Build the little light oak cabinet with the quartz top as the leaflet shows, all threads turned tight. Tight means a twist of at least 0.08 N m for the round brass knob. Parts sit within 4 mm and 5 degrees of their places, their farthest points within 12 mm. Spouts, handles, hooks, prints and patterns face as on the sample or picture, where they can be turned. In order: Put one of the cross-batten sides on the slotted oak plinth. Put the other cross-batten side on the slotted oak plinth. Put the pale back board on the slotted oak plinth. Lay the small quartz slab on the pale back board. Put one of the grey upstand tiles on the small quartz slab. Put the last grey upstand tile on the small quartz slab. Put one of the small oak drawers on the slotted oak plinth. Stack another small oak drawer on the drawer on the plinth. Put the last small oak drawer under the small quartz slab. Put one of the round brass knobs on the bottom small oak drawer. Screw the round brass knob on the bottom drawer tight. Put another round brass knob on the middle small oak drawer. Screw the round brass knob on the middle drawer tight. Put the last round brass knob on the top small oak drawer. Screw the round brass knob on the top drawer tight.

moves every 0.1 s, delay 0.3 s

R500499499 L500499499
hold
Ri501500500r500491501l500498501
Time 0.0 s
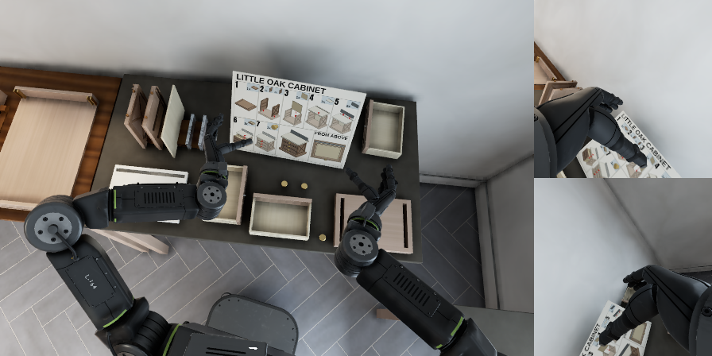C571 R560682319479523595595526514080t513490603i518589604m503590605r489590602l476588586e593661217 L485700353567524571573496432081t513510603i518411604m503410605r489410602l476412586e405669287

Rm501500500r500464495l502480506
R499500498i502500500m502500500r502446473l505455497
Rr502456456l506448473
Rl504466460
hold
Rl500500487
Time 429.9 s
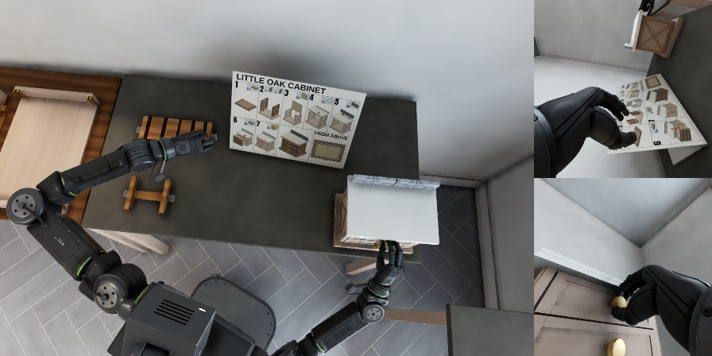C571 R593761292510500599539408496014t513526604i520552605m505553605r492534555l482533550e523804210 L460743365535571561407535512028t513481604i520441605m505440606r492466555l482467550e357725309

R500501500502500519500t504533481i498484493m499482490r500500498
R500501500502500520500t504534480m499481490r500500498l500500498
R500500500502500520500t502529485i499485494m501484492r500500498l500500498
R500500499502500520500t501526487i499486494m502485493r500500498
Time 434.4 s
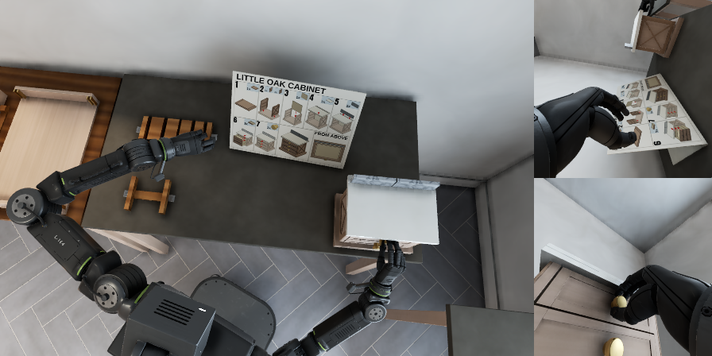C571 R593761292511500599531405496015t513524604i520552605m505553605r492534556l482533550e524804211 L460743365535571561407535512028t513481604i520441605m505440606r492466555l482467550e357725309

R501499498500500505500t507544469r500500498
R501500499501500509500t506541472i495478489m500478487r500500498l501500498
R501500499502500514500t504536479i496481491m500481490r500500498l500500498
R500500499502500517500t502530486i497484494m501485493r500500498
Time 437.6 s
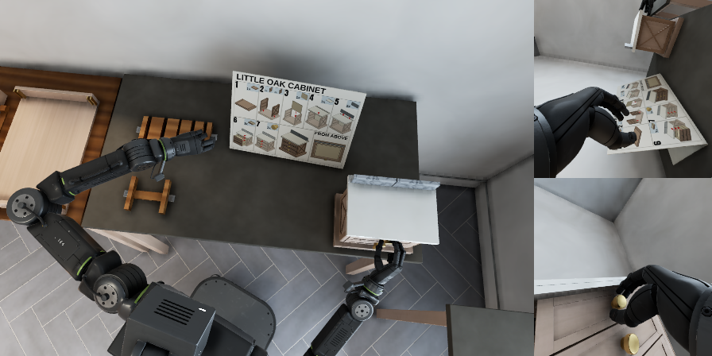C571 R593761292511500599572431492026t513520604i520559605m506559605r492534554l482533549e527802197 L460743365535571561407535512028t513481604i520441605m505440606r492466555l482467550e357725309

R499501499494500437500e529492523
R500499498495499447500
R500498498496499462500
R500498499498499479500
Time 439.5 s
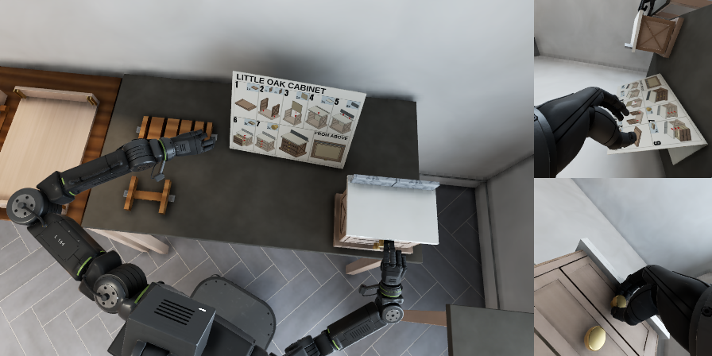C571 R593761292510500599483402501016t513524604i520553605m506553605r492534554l482533549e533801214 L460743365535571561407535512028t513481604i520441605m505440606r492466555l482467550e357725309

R500500499500500503500r500500498l500500498
R500500499500500506500r499500498l500500498
R499500499501500512500
R500499499502500519500r500500498l500501498e488504496
R500499499503501526500
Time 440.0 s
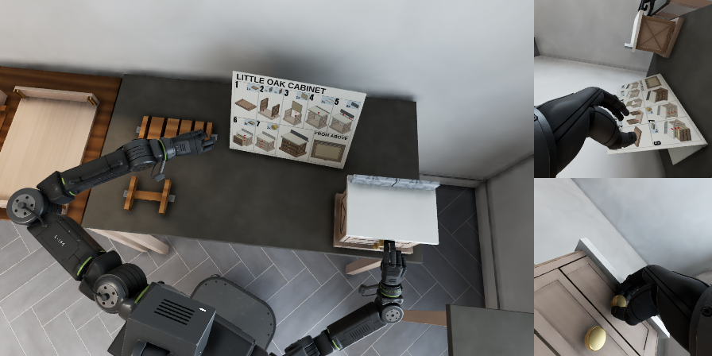C571 R594761292510500599484401502014t513525604i520552605m505552605r492534551l483533546e533801214 L460743365535571561407535512028t513481604i520441605m505440606r492466555l482467550e357725309

R500499499504501533500
R499500499504500537500r500501499l500501499
R500500499504500539500e485504482
R500500499504500540500
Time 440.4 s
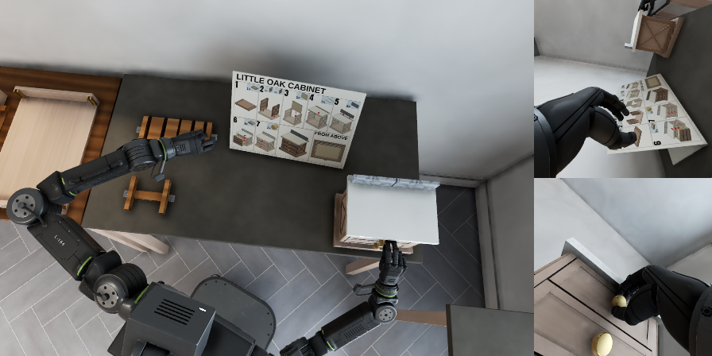C571 R594761292510500599508400499014t513525604i520552605m505552605r492534548l482533544e530802212 L460743365535571561407535512028t513481604i520441605m505440606r492466555l482467550e357725309

R500499499504500539500
R500499499504500535500r499501499l500501499
R500499499504501528500
R500500499502501518500
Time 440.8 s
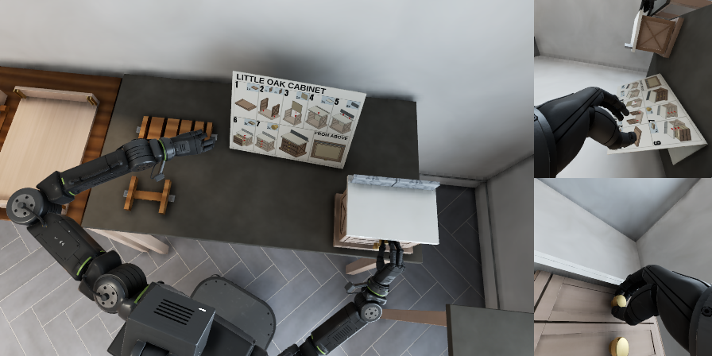C571 R593761292510501599547412496014t512525604i520552605m505552605r492535548l482534543e524804207 L460743365535571561407535512028t513481604i520441605m505440606r492466555l482467550e357725309

hold
hold
hold
hold
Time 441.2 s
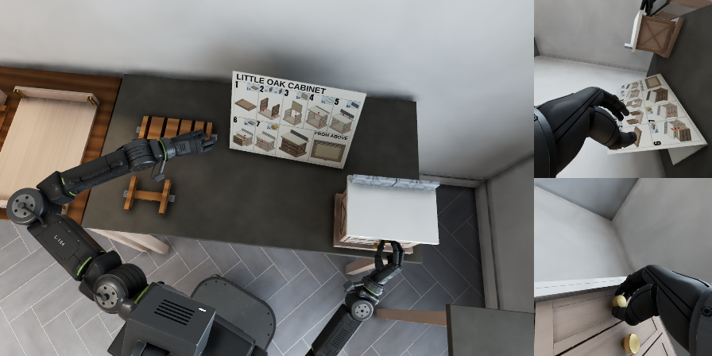C571 R593761292511500599576435492014t512525604i520552605m505552605r491536547l482535542e528802196 L460743365535571561407535512028t513481604i520441605m505440606r492466555l482467550e357725309

Rt504527488i498486494m500487494l500500501
Rt505533483i497483492m500484492
Rt506534482i497482492m499483492r500501500
R500499499501500501500t505534483
R500499499501500504500t505533483i496483493l501500500
R500499499501500507500t505530486i495483493m503489495
R500499499501500511500t504524490i496486495m504495498
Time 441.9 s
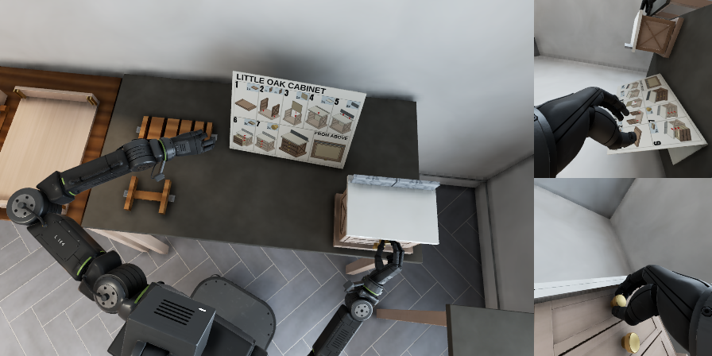C571 R594761292511500599576436492013t512526604i520552605m507552605r491536547l481535543e530801195 L460743365535571561407535512028t513481604i520441605m505440606r492466555l482467550e357725309

R501499499502500513500t503519493i498488496m504497499
R500499500502500514500t501514496i498489497m503499500e516491488
R499499500501500514500t500509498i498492498m502501501l500500499
Rt500508498i498493498m501501501
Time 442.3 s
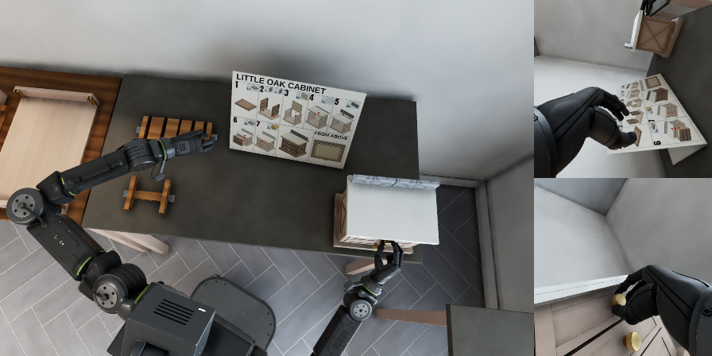C571 R593761292511500599580441491011t513527604i521554605m502548604r491536547l482535543e532800192 L460743365535571561407535512028t513481604i520441605m505440606r492466555l482467550e357725309

R499500500500499505500t501506498i498494498m501501500
Rt502504499i498495499r500499501l500499501
Ri499496499r500499502l501499502
Rt503508498i499495498m500497499
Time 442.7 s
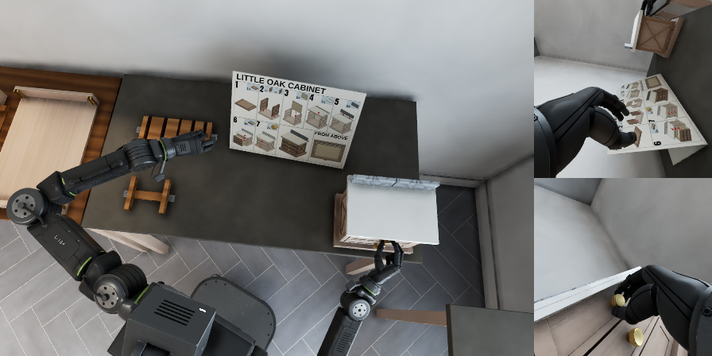C571 R594761292511500599589455490014t511525604i521553606m505551605r491536547l482535542e537797188 L460743365535571561407535512028t513481604i520441605m505440606r492466555l482467550e357725309

Ri499495498
R500499499500500499500t501503500i499498500m500499500r500500499l500500499
R500499499500500498500t500499500i500501500m500501500
R499499499500500494500t500498500i500502500m500502500
R499498499499500487500t500498500i500502500m500503500
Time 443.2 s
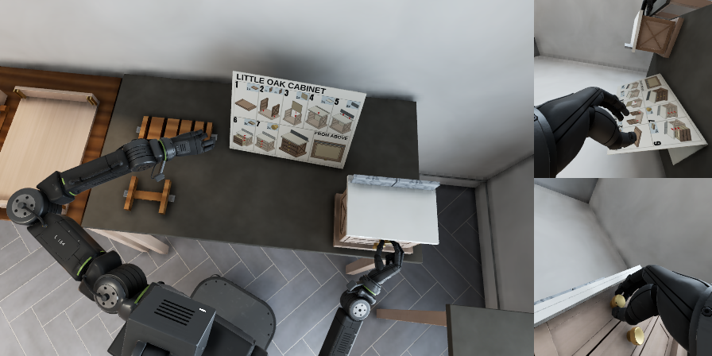C571 R594762292510500599589456491015t511525604i520553605m505552605r491535549l482534544e538796188 L460743365535571561407535512028t513481604i520441605m505440606r492466555l482467550e357725309

R500497499498500472500t500497500i500503500m500503500
R501498499496500458500t500497500i500503500m500503500e455523555
R500502499494501448500t500497500i500503500
R499503500494501444500e481508558
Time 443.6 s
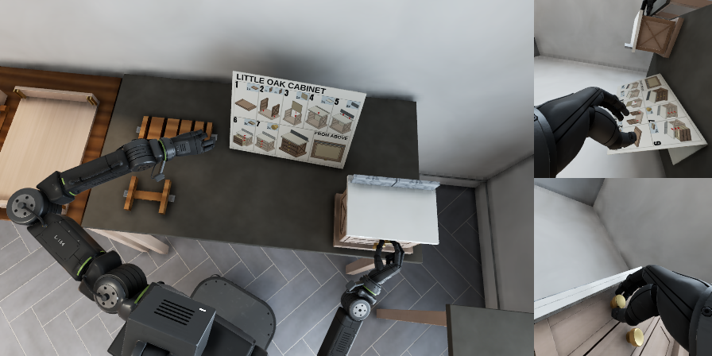C571 R593761292510500599586450491019t511523604i520555605m505554606r491535548l482534543e536798189 L460743365535571561407535512028t513481604i520441605m505440606r492466555l482467550e357725309

R498502499494500443500t501500500m500502500r500500501l500500501
R499500499495499443500t501501500m500501500l500500502
R500499498495499443500l500499502e538488509
R500498499494499443500t501501500m500502500r500500502
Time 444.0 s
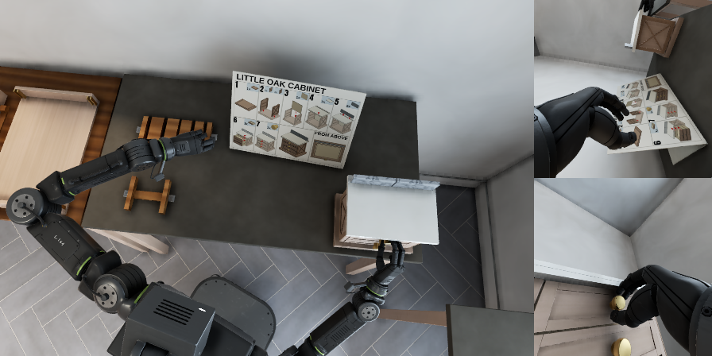C571 R594761292511501599547412495026t511519605i520558605m505557606r491535548l482534543e523804208 L460743365535571561407535512028t513481604i520441605m505440606r492466555l482467550e357725309

R499498499494499443500l500500501e549482491
R499499499494499445500m500503500l501500501e548480486
R499499499495499454500r500500502l501500501e542480481
R500499499496500466500l500500501e532482482
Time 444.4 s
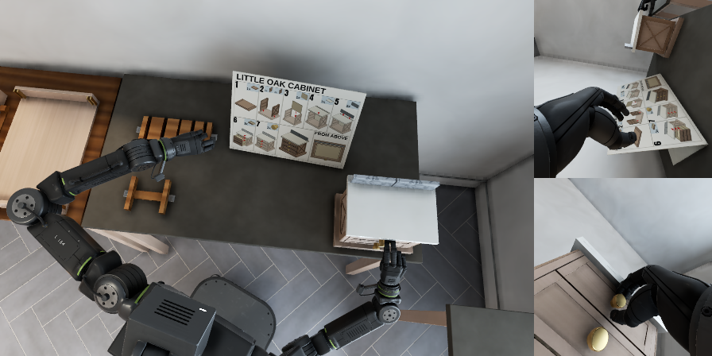C571 R594761292511500599481402502025t512520604i520558606m505557605r491535549l481533545e533801214 L460743365535571561407535512028t513481604i520441605m505440606r492466555l482467550e357725309

R500499499497500480500m501502501l500500501
Rm500501501r500499501l500500501
Rm500499500l500500501
Rr500499502l500500501
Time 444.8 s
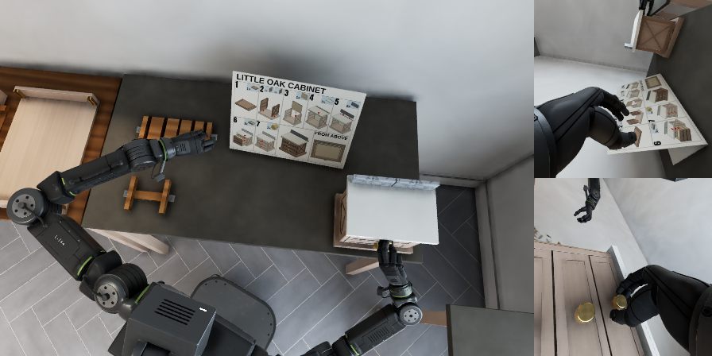C571 R594761292511499599431428507026t512520605i520558606m505559605r492535551l482533546e547794209 L460743365535571561407535512028t513481604i520441605m505440606r492466555l482467550e357725309

Rr500499502l500500501
Rt501503500i500496500m500497500r500500503l501499503
Rt501505500i500494500m500495500r500500502e502499497
R499499499501500501500m500495500
R499499499501500502500t500504500i499496500m500495500
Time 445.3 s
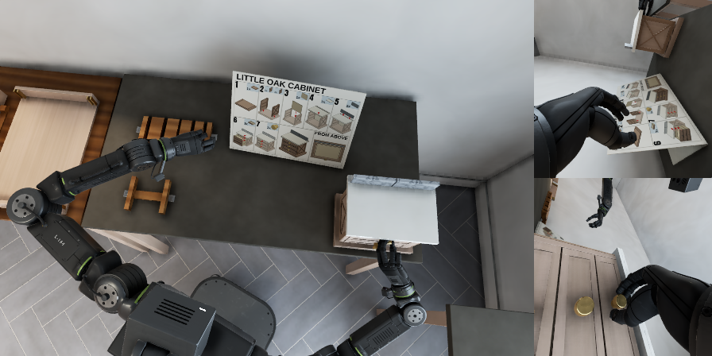C571 R594761292510500599426434508026t512520604i520558606m505559605r492534554l481533548e549793207 L460743365535571561407535512028t513481604i520441605m505440606r492466555l482467550e357725309

R499499499501500504500t500505499i499496499m500497499e499500497
R500500499501500509500t502519493i498490496m499492496r500500498l500501498
R500500499501500515500t504531485i497484493m499486493l501500498
R500500499503500529500t505534482i497483492m499485492r500500497l501500498
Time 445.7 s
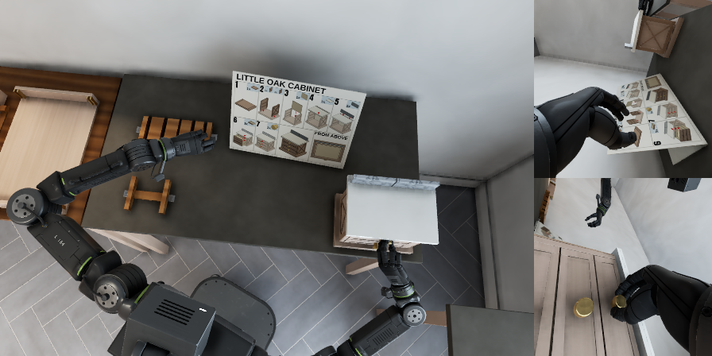C571 R593761292511500599427432508017t513524605i520554606m505554606r492534555l482532550e550793207 L460743365535571561407535512028t513481604i520441605m505440606r492466555l482467550e357725309

R500499499504500542500t505533483i497481493m500484492l501500498
R500499499506500551500r500500498e466518500
R500499499506500555500r500500498l500500498
R500499499506500555500t509531485i498484494m498485493r500500498l500500498
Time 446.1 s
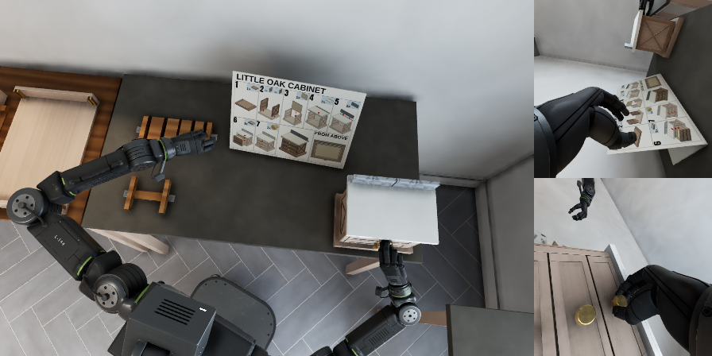C571 R594762292510500599444418506013t511527604i519552605m504553605r492534553l483533548e547794206 L460743365535571561407535512028t513481604i520441605m505440606r492466555l482467550e357725309

R500500500506501555500t511525490i498489496m497488495r500500498
R500500499506501555500t514518494i499494498m497491497r500500498l500500498
R500500499506501556500t516513496i498498499m499493498r500500498
R501500499506500556500t515509498i498498499m500495498r500501498l500501498
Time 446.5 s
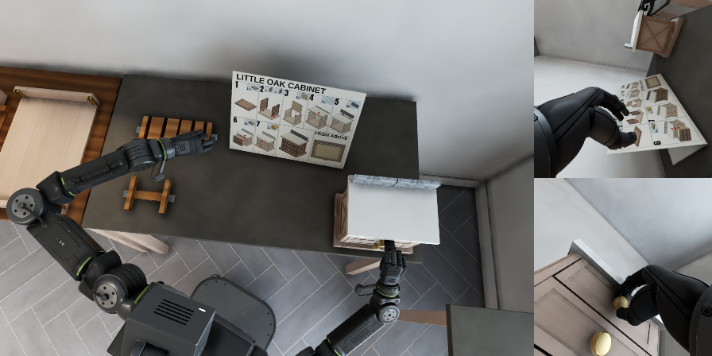C571 R593761292510500600504400500011t504527603i521548605m507553605r492534551l482533546e535800205 L460743365535571561407535512028t513481604i520441605m505440606r492466555l482467550e357725309

R501499499506500554500t511506499i498499499m500495498
R501500499505501546500t506509498i499497499m499493497e525486466
R502502499503501536500t500515495i499494498m499488495r499501500l500501500
R502503499502501521500t500524489i498488495m499482491
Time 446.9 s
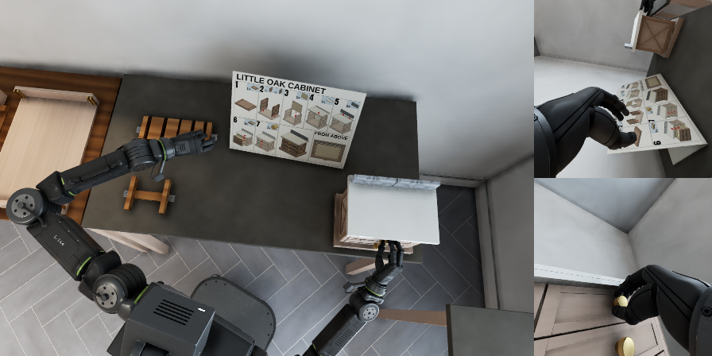C571 R593761292510500600558419494014t512526604i520550605m505555606r492534549l482533544e528802199 L460743365535571561407535512028t513481604i520441605m505440606r492466555l482467550e357725309

Rt500528485i497486493m499479489r500501499
Ri498488495m500479489r500501499
Rt497519489i498488495m499483493
R501503500499500500500t495514493i498489496m496486495
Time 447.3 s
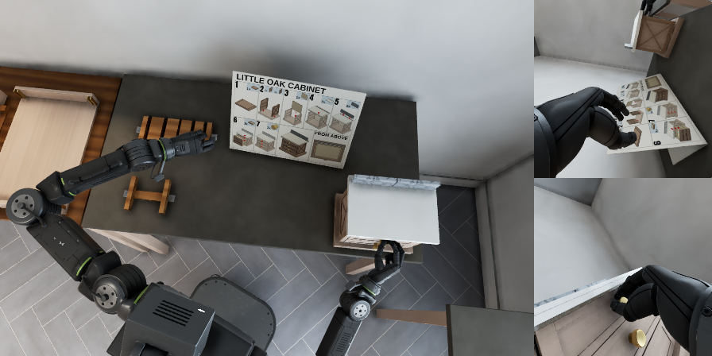C571 R593760292510499599589455490001t520536601i519546603m504554605r491535548l482535543e535798189 L460743365535571561407535512028t513481604i520441605m505440606r492466555l482467550e357725309

Rt495510495i498490496m499488495
Rt494505499i499493498m498491497l500501499
Rt494502499i500495498m499492497
Rt493497501i500499499m499496498r500500501l500500501
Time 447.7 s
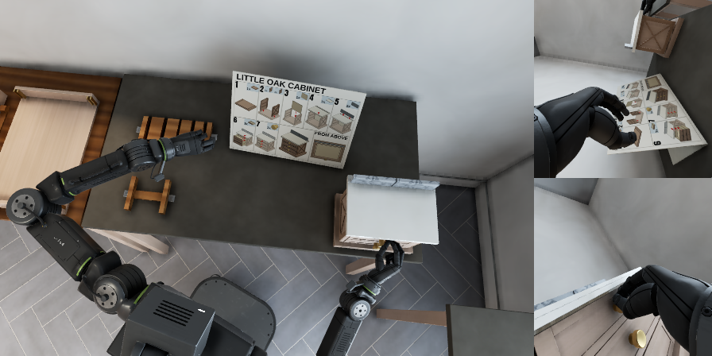C571 R593760292511499599589456490000t521540600i518546604m506552605r491536547l482535543e536797189 L460743365535571561407535512028t513481604i520441605m505440606r492466555l482467550e357725309

Rt492487503i501506500m500502499r500500503l501498504
Rt491480504i501511501m500507500r500499505l501498505
Rt491478505i500511501m500507501l501498505
Rt489476505m500506501
Rt491484501i500503500r500500502l500499502
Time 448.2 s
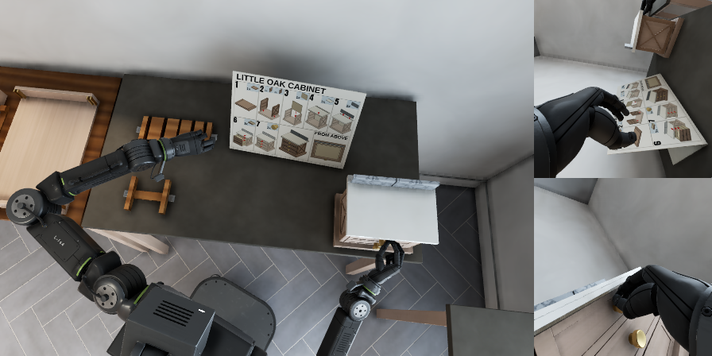C571 R593760292511499599589456490000t521539600i519549604m505553605r492536548l482535544e536797189 L460743365535571561407535512028t513481604i520441605m505440606r492466555l482467550e357725309

Rt498497500m500501500
Rt501503500r500500502l500500501
hold
hold
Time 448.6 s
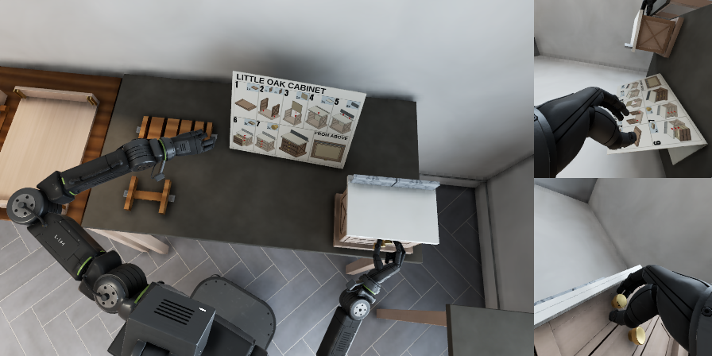C571 R593761293510500599589456491029t512518605i520559605m505560605r492535553l482533549e536798189 L460744365535571561407535512028t513481604i520441605m505440606r492466555l482467550e357725309

Rr500499501
Rt501501500
hold
R500500498
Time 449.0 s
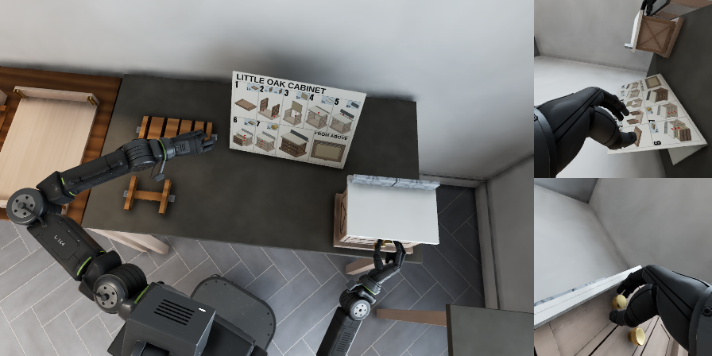C571 R593761292510500599589456491029t512518605i520560605m505560605r492535555l482533550e536797189 L460743365535571561407535512028t513481604i520441605m505440606r492466555l482467550e357725309

R500499498500500496500
R500499498499500489500
R500498498498500472500
R500499499495500455500e460521549
R499502500494500444500e463518562
R498503500494500445500
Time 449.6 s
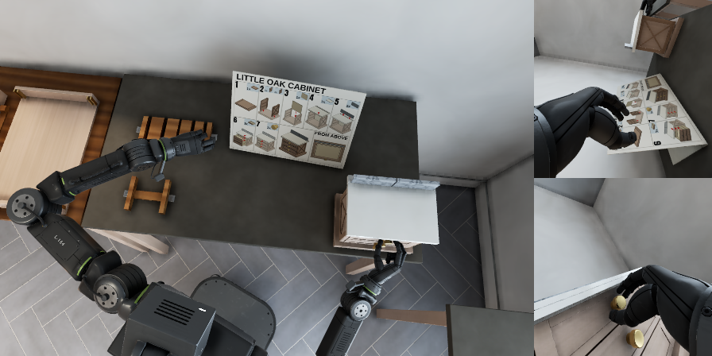C571 R594761292511500599587452491028t513519605i520560605m505560605r492534555l482533550e535798190 L460743365535571561407535512028t513481604i520441605m505440606r492466555l482467550e357725309

R498502499496500461500
R499500498
R500499498500500493500
hold
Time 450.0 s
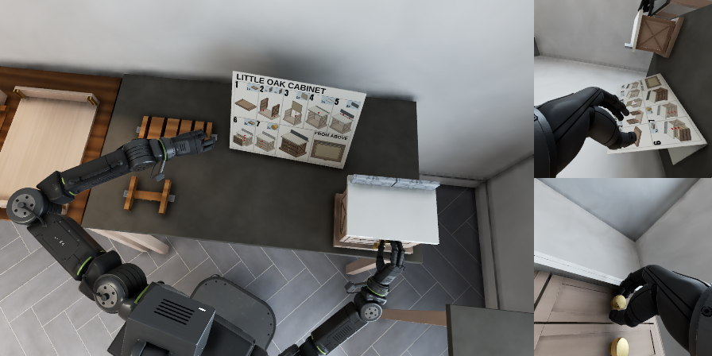C571 R594761292511500599540409496028t513519605i520559605m505560605r492534555l482533550e524804207 L460743365535571561407535512028t513481604i520441605m505440606r492466555l482467550e357725309

hold
hold
Rt500504500i500498500m500497500
Rt500506500i500496500m500495500
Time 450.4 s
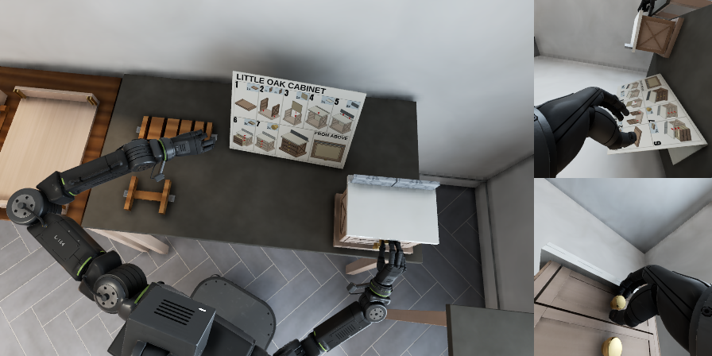C571 R594761292511500599530405496028t513519605i520559605m505560605r492534555l482533550e524804211 L460743365535571561407535512028t513481604i520441605m505440606r492466555l482467550e357725309

R500499500500499501500t500506500i500495500m500495500
Rt500505500i500495500m500495500
R500500499500500501500t500501500i500495500m500495500
R500500499500500502500t500507498i500498500m500497499
R500500499500500503500t503529488i498489496m499488494r500500498l500501499
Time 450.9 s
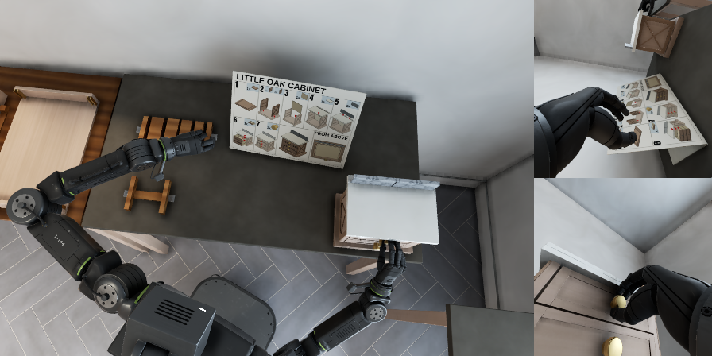C571 R593761292511500599530405496020t513523605i520556605m505556605r492534555l482533550e525804211 L460743365535571561407535512028t513481604i520441605m505440606r492466555l482467550e357725309

R500500499500500505500t507544472i497479490m499479487l501500498
R500500499501500509500t508545469i496477488m499478486r500500497
R500500499502500514500t507544470m500477487l501500498
R500500499502500516500t507541473i492483492r500500498l500500498
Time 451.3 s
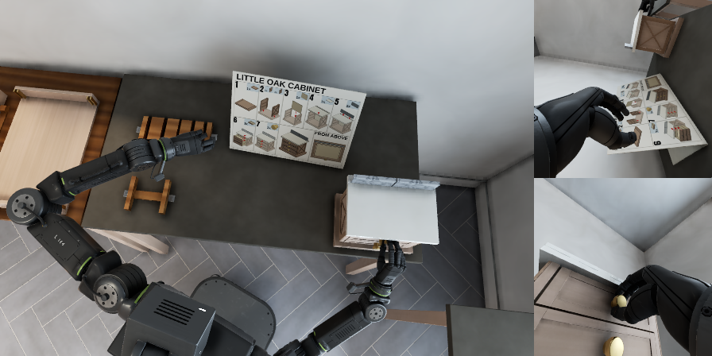C571 R593761292510500599532405497015t512525605i520553605m505553605r492534555l482533550e525804210 L460743365535571561407535512028t513481604i520441605m505440606r492466555l482467550e357725309

R501500499502500517500t508538476i494483492m500478488r500500498l500500498
R502500499502500517500t509534482i496486494m501481491r500500498l500500498
R503502499502500516500t511530486i500487495m501484493r500500498
R502502499501500515500t511526489i501488496m500486494r500500498l500501498
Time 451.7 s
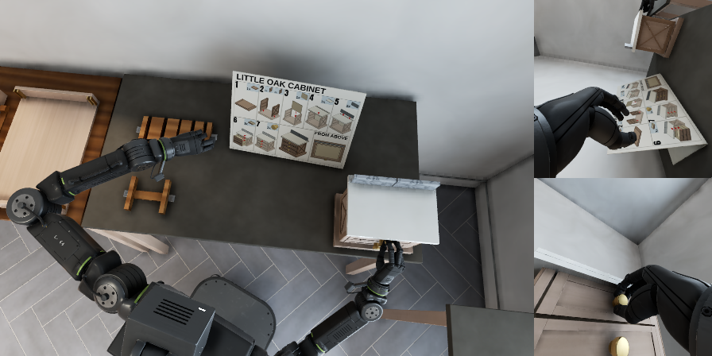C571 R593761293510500599545411495011t509529603i521550604m503554605r492534552l483533547e523804208 L459743365535571561407535512028t513481604i520441605m505440606r492466555l482467550e357725309

R500501500501500512500t509522492i499491497m498488495r500500498
R500501500500500508500t509518494i499492498m499490496r500501498
Rt510517495l500501499
R501501500500500502500t510518494m498488495
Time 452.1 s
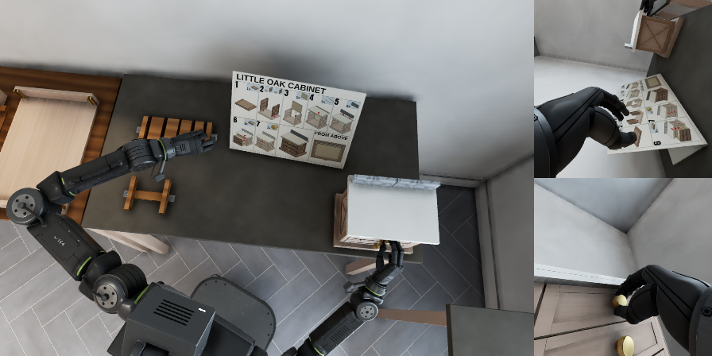C571 R593761292510500599561421493013t509527604i519552605m506554605r492534550l482533545e524804204 L460743365535571561407535512028t513481604i520441605m505440606r492466555l482467550e357725309

Rt509523491i498489496m499485493r500501499l500501499
Rt508524490i497488496m499484493
Rt509532484i497484493m499482491
Rt511545468i495476488m498474485r499501500
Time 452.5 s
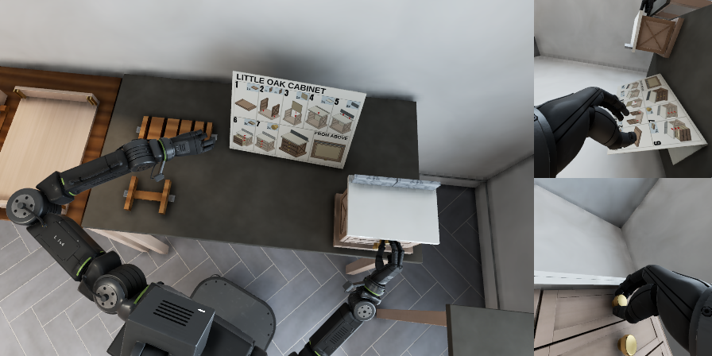C571 R593761292510500599566425493014t511527604i520552605m506555606r492534548l482534544e525803201 L460743365535571561407535512028t513481604i520441605m505440606r492466555l482467550e357725309

Rt512548461i495473485m499472482
R501500500500500502500t512548459i494472484
R500499500500500504500t511547462i493472485
R500500500501500508500t511545466i494474486m499475485
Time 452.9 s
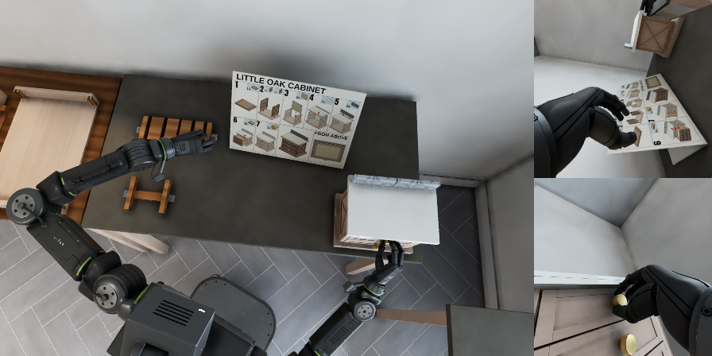C571 R594762292510500599566425493011t512528604i522552605m503552605r492536547l482535543e525803202 L460743365535571561407535512028t513481604i520441605m505440606r492466555l482467550e357725309

R500500500501500512500t510542472i495477489m499478488r500500499
R500500500501500514500t510537478i495480491m500480490
R500500500501500515500t510533482i496482493m499482491
R501501500502500515500t511530485i497484494m500483492
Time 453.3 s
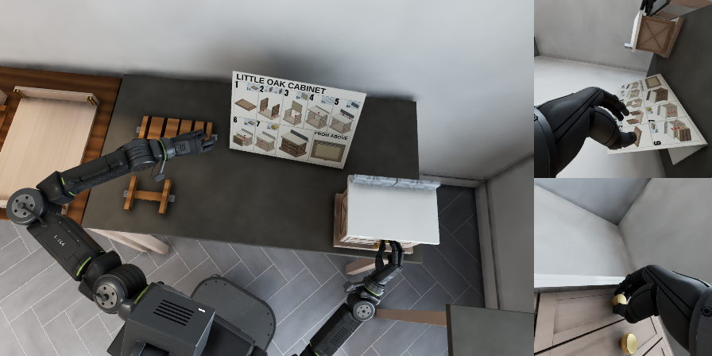C571 R593762292510500599570429492011t511528604i522551605m505553605r491536547l482535543e526803200 L460743365535571561407535512028t513481604i520441605m505440606r492466555l482467550e357725309

R502501500502500515500t512528487i496485494
Rt511525489m504490495
Rt510524489
Rm500492496
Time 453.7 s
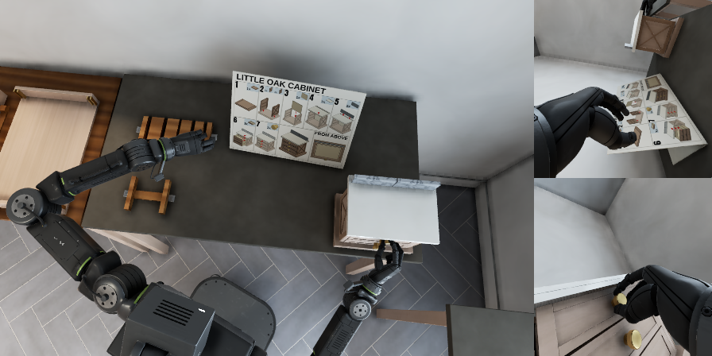C571 R593762292511500599581442491009t510529604i523552605m502550604r491536547l482535543e531800193 L460743365535571561407535512028t513481604i520441605m505440606r492466555l482467550e357725309

R499498500500500501500t509528486i497480492m500490495
Rt510533483i497478491m500488494
R499499500t510535481i497477490m500487493
Rt508529487i500481493m501490495
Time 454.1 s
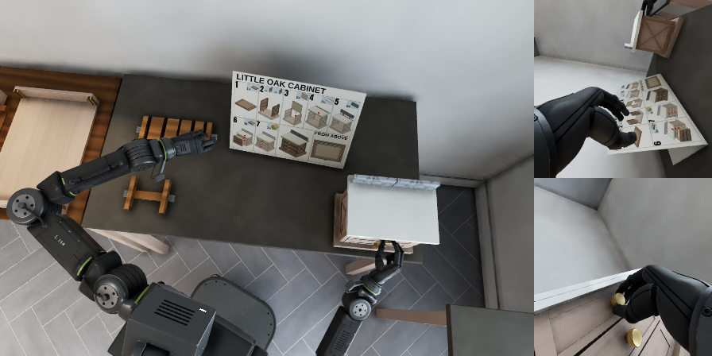C571 R594762292511500599585448491012t512528604i519554606m504549604r491536547l482535543e534799190 L460743365535571561407535512028t513481604i520441605m505440606r492466555l482467550e357725309

R498497500t501510497i501492498m500502501
R497495499t497499500i496500500m500511506
R498495499500499498500t498498500i498501500m499511505
R499496499500499494500t499497500i499501500m500511504
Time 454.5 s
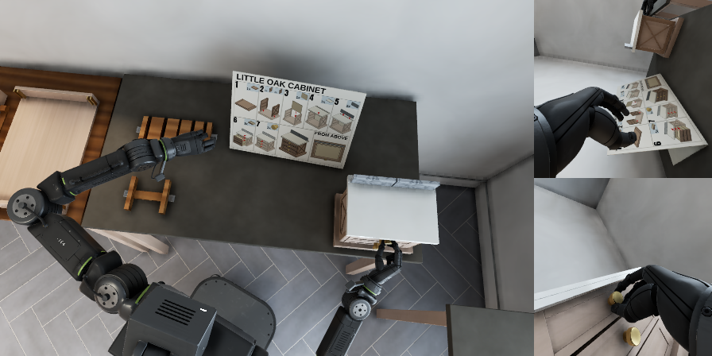C571 R594763292511500599585449491006t515528604i523555606m504539599r491536547l482535543e534798190 L460743365535571561407535512028t513481604i520441605m505440606r492466555l482467550e357725309

R499494499498500474500i500501499m500511503
R499497499495500454500t500494500i500505500m500511502r500499501l500500501e456522562
R498501500493500439500t502494499m501510501r500498503e465516572
R498503500492500436500i501502500m501506501r500499505l500498504
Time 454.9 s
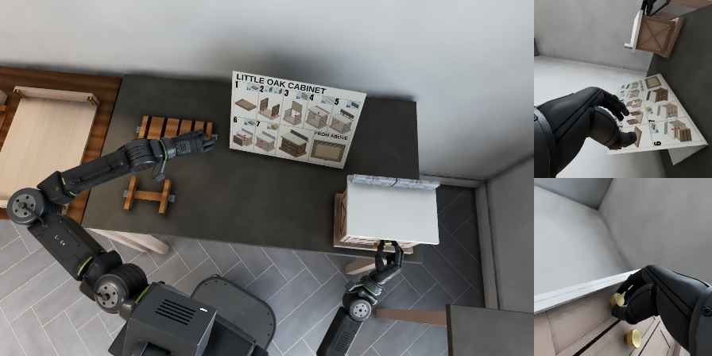C571 R594761292510500599583445491016t511524604i518557606m504549603r491536547l482535543e534798190 L460743365535571561407535512028t513481604i520441605m505440606r492466555l482467550e357725309

R495501498489498451500t502498500r500499504l500499503e517496513
R491499496484496470500t501500500l501499505e527493477
R484501496480496484500t500501501i501500500m501501501r500500502e527491456
R481504498480497490500l501499502e522490456
